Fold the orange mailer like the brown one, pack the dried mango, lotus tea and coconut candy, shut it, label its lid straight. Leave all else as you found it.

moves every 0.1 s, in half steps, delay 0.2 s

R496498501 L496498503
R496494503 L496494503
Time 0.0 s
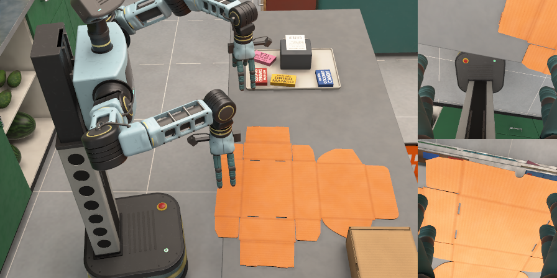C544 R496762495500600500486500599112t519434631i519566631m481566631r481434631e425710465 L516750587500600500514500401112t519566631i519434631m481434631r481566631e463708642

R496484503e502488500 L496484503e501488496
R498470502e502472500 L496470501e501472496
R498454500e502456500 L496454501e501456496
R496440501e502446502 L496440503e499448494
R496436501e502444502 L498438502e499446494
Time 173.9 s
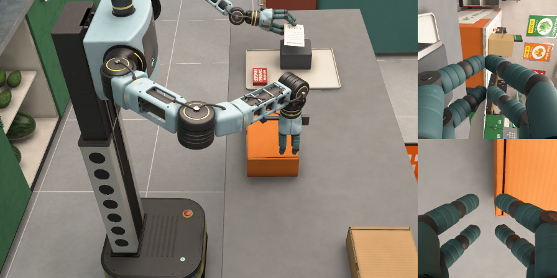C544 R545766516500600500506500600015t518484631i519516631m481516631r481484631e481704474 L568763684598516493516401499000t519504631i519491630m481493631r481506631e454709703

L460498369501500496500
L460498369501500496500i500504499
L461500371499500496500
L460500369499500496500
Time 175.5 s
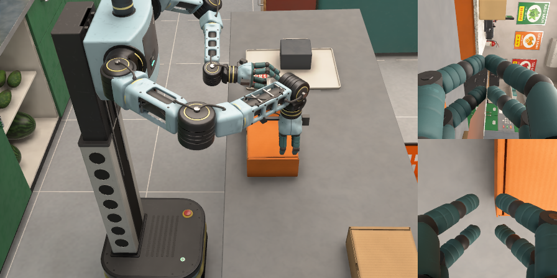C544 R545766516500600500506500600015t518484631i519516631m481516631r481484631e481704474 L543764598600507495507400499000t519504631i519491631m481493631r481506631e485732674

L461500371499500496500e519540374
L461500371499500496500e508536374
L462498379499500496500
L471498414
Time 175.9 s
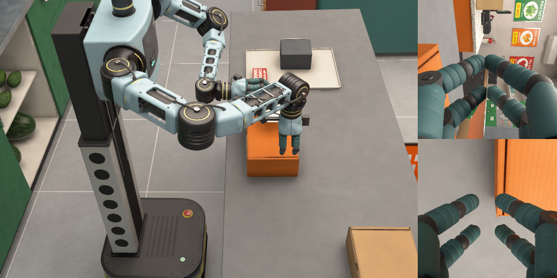C544 R545766516500600500506500600015t518484631i519516631m481516631r481484631e481704474 L537764576600505496505400499000t519504631i519491631m481493631r481506631e490740654

L483498454
hold
Li500503498
hold
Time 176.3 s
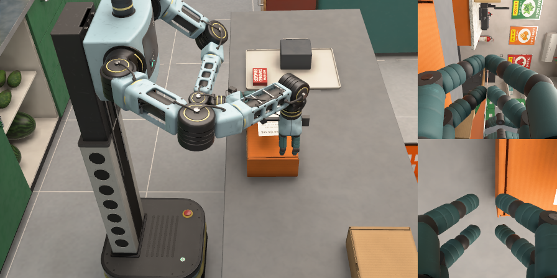C544 R545766515500600500506500600015t518484631i519516631m481516631r481484631e481704474 L533764562600503496503400499000t519504631i519491631m481493631r481506631e489745638

Lt500499499
Li500503499
hold
L499500504t500498499
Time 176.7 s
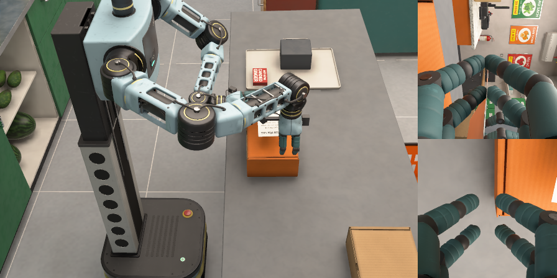C544 R545766516500600500506500600015t518484631i519516631m481516631r481484631e481704474 L533764562600503495503400499000t519504631i519491630m481493631r481506631e489745638

hold
hold
hold
hold
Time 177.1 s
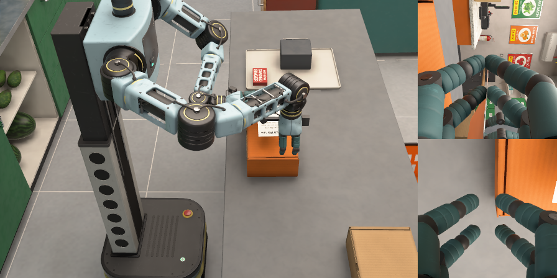C544 R545766515500600500506500600015t518484631i519516631m481516631r481484631e481704474 L533764562600503495503400499000t519504630i519491630m481493631r481506631e489745638

R484504546t500505500i500495500m500495500r500505500 L501510506512504500500
R473510591500498500500 L502518508524506497500
R461514628500496500500t500506500i500495500m500495500 L502522508540506498500i500504499
R462514632t500506500i500495500m500495500r500505500 L501516506551504498500
R470510597t500506500i500495500m500495500r500505500 L498510502557502497500
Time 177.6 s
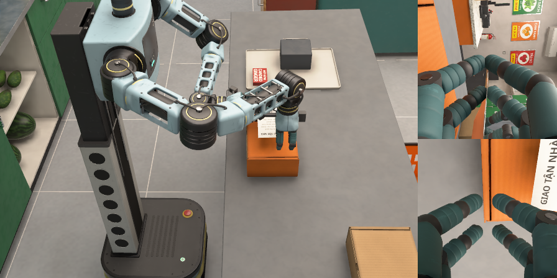C544 R543768523500600500506500600007t518489631i519512631m481512631r481488631e482705476 L534766563600503494503400491000t519504630i519491630m481493631r481506631e489744639

Rt500505500i500495500m500495500 L498506498558500497500
Ri500495500m500495500r500505500 L497504496558500497500
Rt500504498i500494498m500495498r500505498 L497502494559500499500
Rt500505498i500493497m500494498r500506498 L499500494559500499500
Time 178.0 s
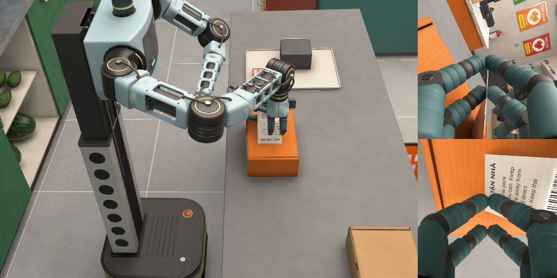C544 R539769539500600500505500600000t518494632i519508632m481507631r481492631e487707482 L534768563600504494501408461000t519504630i519491630m481493631r481506631e491742638

Ri500494497r500505498 L497500496555500498500e514478477
Ri500493497r500505498 L498500498540500498500
hold
Rt500504498i500494497
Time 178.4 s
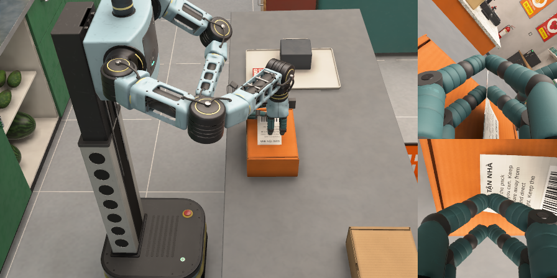C544 R538769538500600500505500600000t518495632i519507632m481506631r481493631e487707482 L534768562600504495500426433000t519504630i519491630m481493631r481506631e493740635

Rt500503498r500504498
Ri500495497
Rm500495497r500505498
hold
Rr500505498
R499498504m500496498
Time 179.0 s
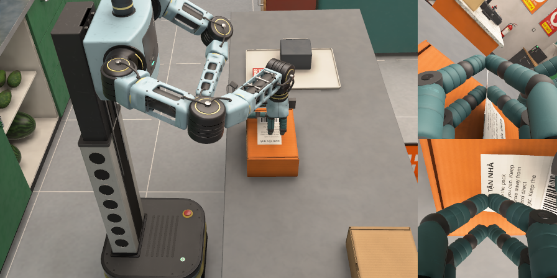C544 R538769538500600500505500600000t518495631i519507631m481506631r481493631e487707482 L534768562600504495500430428000t519504630i519491630m481493631r481506631e494738634

hold
Rr500504498
Ri500495498
Rt500502499
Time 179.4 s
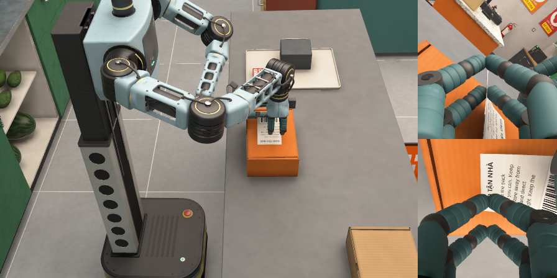C544 R539769539500600500505500600000t518495631i519507631m481506631r481493631e487707483 L534768562600504495500430429000t519504630i519491630m481493631r481506631e494738634

R496498503
hold
R497514505499500494500i500496498 Li500503498
R497546507499500484500m500496498e495514495
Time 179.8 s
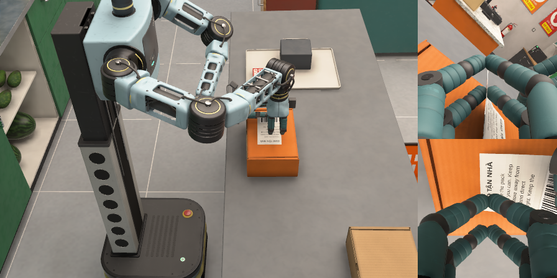C544 R539769539500600500505500600000t518494631i519507631m481506631r481493631e487707483 L534768562600504495500430429000t519504630i519491630m481493631r481506631e494738634

R495562507501500482500e495518495 Li500503499
R495556505499500486500
R496538503
R496526503
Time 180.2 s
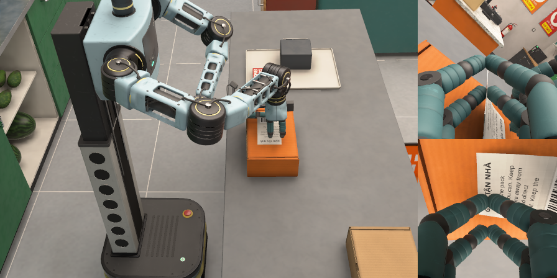C544 R539775539506600500505500600000t518494631i519507631m481506631r481493631e486708482 L534768562600504495500430429000t519504630i519491630m481493631r481506631e494738634

R498518502 Lt500499500i500502499m500504499r500497499
R498514500t500506497i500491496m500491496r500509496 Lt500505500i500498499m500499499r500502499
Rt500513493i500480489m500480489r500520489 Lt500511500i500493500m500494500r500507500
Rt500520488i500470480m500471480r500529480 Lt500512500i500492501m500492500r500508500
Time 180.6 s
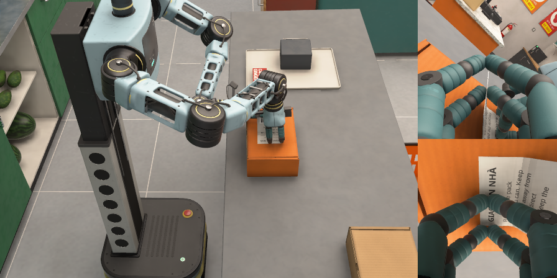C544 R538780540509600500505500600000t518495631i519507630m481506631r481493631e486710482 L534768562600504495500430429000t519504630i519491630m481493631r481506631e494738634

Ri500471481 Lt500508501m500492501
Rr500528481 Li500497501m500494501
R498510500i500471482m500472481 L503502504499500506500t500500501m500495500
L505504505501500516500t500499500i500501500
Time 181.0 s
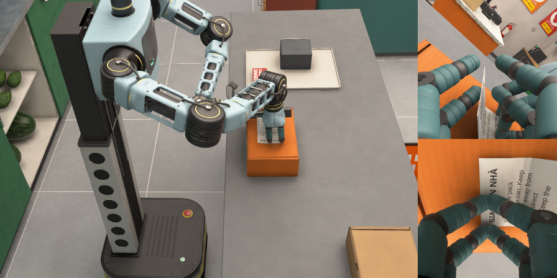C544 R538780540508600500505500600000t518496629i519506629m481505630r481495630e486710482 L534768562600504495500430429016t519516631i519484631m481487631r481513631e494738634

Rt500520490i500470482m500471481 L508508509501500526500i500501500
L508510511503500534500
Rt500520489 L508512511501498536500t500499500i500501500m500500501
Ri500470481 L509512513501498536500
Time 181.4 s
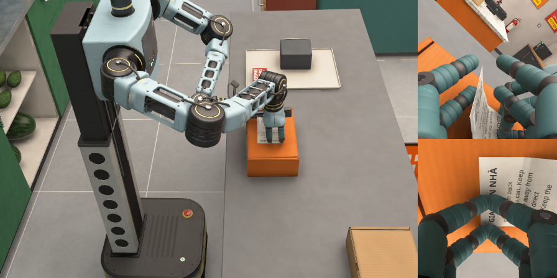C544 R538780540508600500505500600000t518496629i519506630m481505630r481495630e486710482 L534769562599512495505430428016t519516631i519484631m481483631r481515631e494738636

L509514513501500536500m500501501
L511514512501500536500
L511514514503500536500
L511512516503500534500
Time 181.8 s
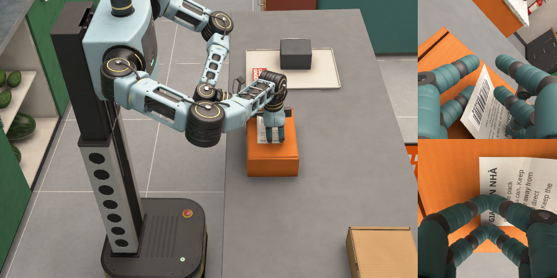C544 R538780540508600500505500600000t518496630i519506630m481505630r481495630e486710482 L535772564595532496519433428014t519515631i519485631m481483631r481515631e495737640

L509510515501500528500m500500501
hold
L503502514
L502500520m500496501
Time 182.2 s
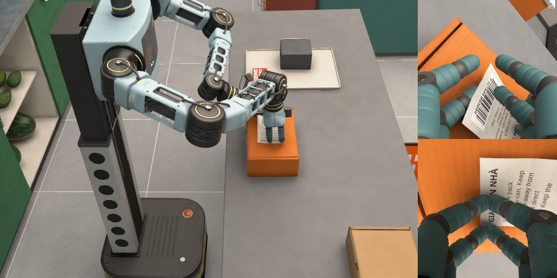C544 R539780540508600500505499600000t518496630i519506630m481505630r481495630e486710482 L537774566586550496532439427014t519515631i519485631m481487631r481515631e495735643

L501498528500500502500
L501498535m500499499
L498490541501500494500t500508500i500492500m500492499r500508500
L493478550500500480500
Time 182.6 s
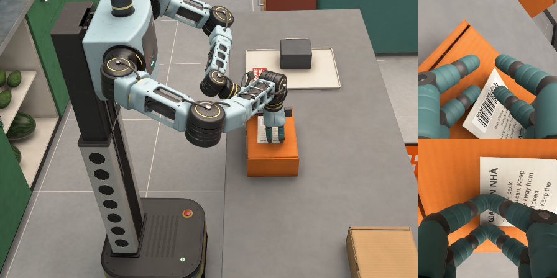C544 R539780540508600500505500600000t518496630i519506630m481505630r481495630e486710482 L537775569585553496534441427014t519515631i519485631m481485632r481515631e495735646

L487466551498500468500r500507500
L480462545499500462500m500497500
L476462533498498460500
L474464525498498458500
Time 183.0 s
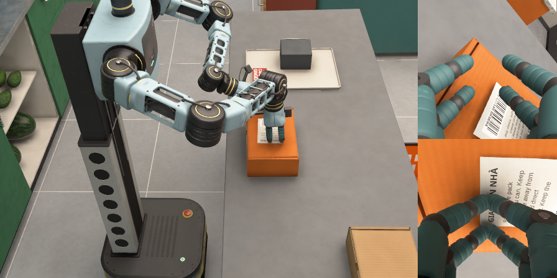C544 R539780540508600500505500600000t518496630i519506630m481505630r481495630e486710482 L536772576589546496529438427028t519522631i519478631m481478631r481521631e495733653

L474464523498498458500
L474464523498500458500
L474464523498500458500
L474464523498500458500e488514511
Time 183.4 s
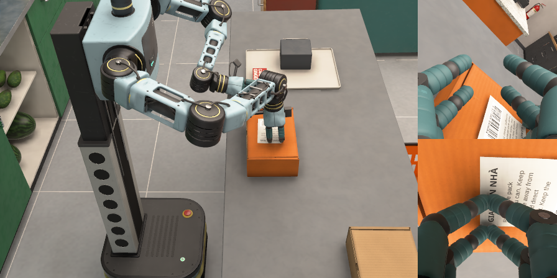C544 R539780540508600500505500600000t518496630i519506630m481505630r481495630e486710482 L533765581597524496514432428030t519523631i519477631m481477631r481523631e494733656

L479470518499500465500e486518511
L486482513
hold
L498498502
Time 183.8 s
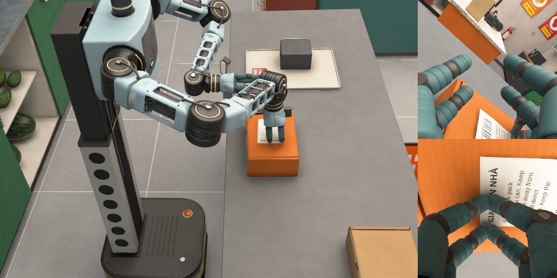C544 R539780540508600500505500600000t518496630i519506630m481505630r481495630e486710482 L529759585600502495498430429030t519523631i519477631m481477631r481523631e492735658

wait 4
L502500498
hold
hold
hold
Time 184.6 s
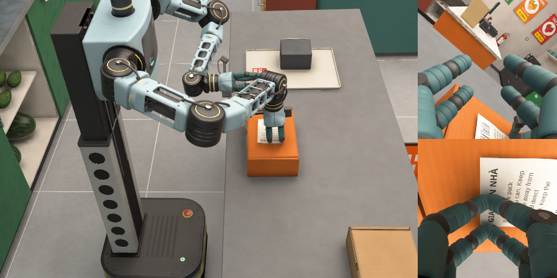C544 R539780540508600500505500600000t518496630i519506630m481505630r481495630e486710482 L528757586600498495495430429030t519523631i519477631m481477631r481523631e492736658

hold
R498494498
R496480503500500500500t500519489m500472481
R485476519501500506500t500513493i500478488m500480488r500520488
R475478539500498512500t500500498i500495496m500496496r500504496
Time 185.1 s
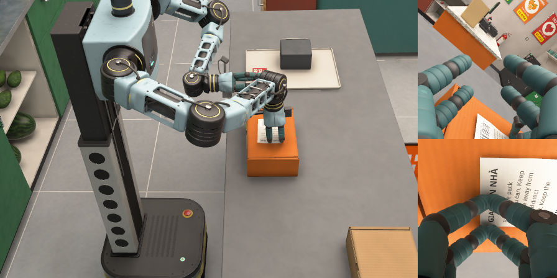C544 R539780540508600500505500600000t518496630i519506630m481505630r481495630e486710482 L528757585600498495495430429030t519523631i519477631m481477631r481523631e492736658

R475492558501498514500t500490501i500507500m500508500r500492501
R482504567500500510500t500490501i500508501m500509501r500491501 L496500503
R491520551
R497530527
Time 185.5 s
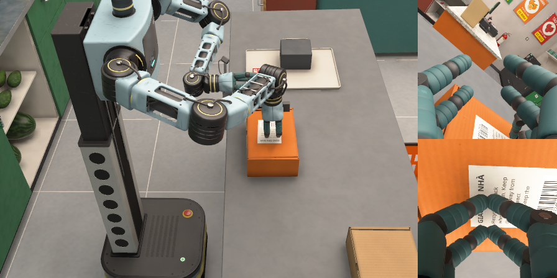C544 R536777545503600500504500600000t518493630i519507630m481507630r481493630e488710485 L528757585600498495495430429030t519523631i519477631m481477631r481523631e492736658

R498526509500500502500i500502500
R496512501
R496496499
R496482501m500502501
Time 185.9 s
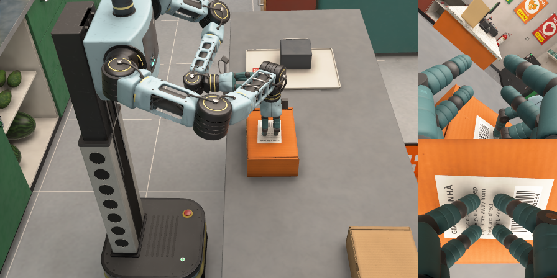C544 R535780551501600500504500600012t518485631i519514631m481513631r481486631e490712490 L528758586600498495495430429030t519523631i519477631m481477631r481523631e492736658

R498476513r500499501e505484507
R499478527
R499490535
R499504539
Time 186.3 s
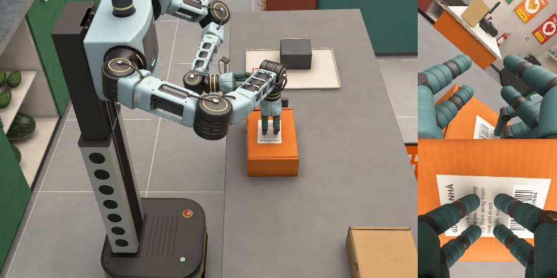C544 R535779551500600500504500600013t518485631i519514631m481514631r481486631e490711490 L529758585600498495495430429030t519523631i519477631m481477631r481523631e492736658

R499518527
R499530515
R497526505
R496512501
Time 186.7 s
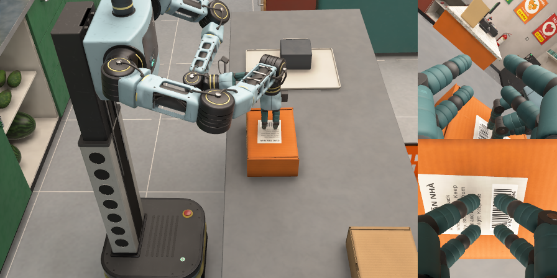C544 R535778557500600500504500600013t518485631i519514631m481515631r481485631e492711495 L528758586600498495495430429030t519523631i519477631m481477631r481523631e492736658

R498490500r500501500
R498472500
R498468500
hold
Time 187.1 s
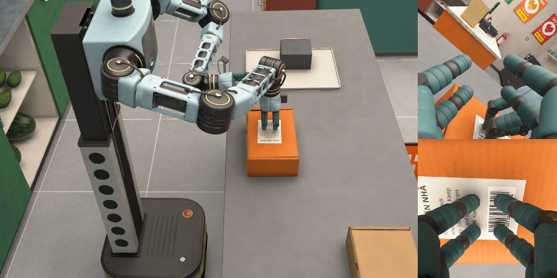C544 R535780558500600500504500600013t518485631i519514631m481514631r481485631e492712495 L528758585600498495495430429030t519523631i519477631m481477631r481523631e492736658

R496488499
hold
hold
hold
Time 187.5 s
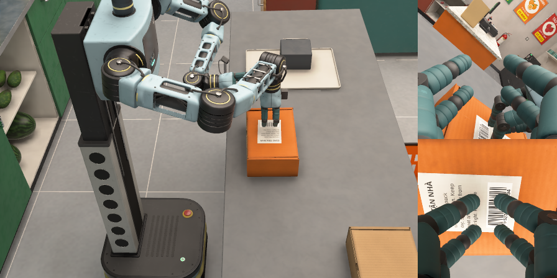C544 R535776558500600500504500600013t518485631i519514631m481515631r481486631e493710495 L528758586600498495495430429030t519523631i519477631m481477631r481523631e492736658

hold
R506470480t500494500i500506500m500505500r500494500
R516442456t500482500i500518500m500517500r500482500
R516432424t500478500i500523500m500522500r500477500
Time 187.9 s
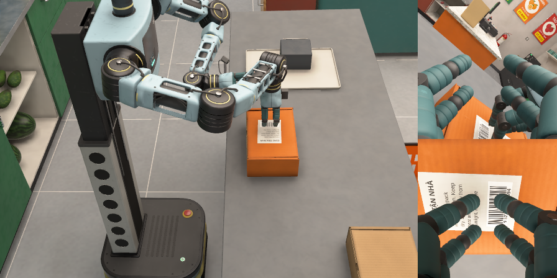C544 R535776558500600500504500600013t518485631i519514631m481515631r481486631e493710495 L529758586600498495495430429030t519523631i519477631m481477631r481523631e492736658

R507444401e468468431
R498456386
R493462381
R493464379
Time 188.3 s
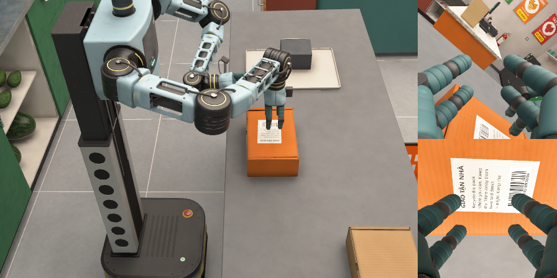C544 R538767548500600501504499600052t518465631i519534631m481533632r481466631e490706488 L528758586600498495495430429030t519523631i519477631m481477631r481523631e492736658

R493466381
R493466381
R493468387
R495476420
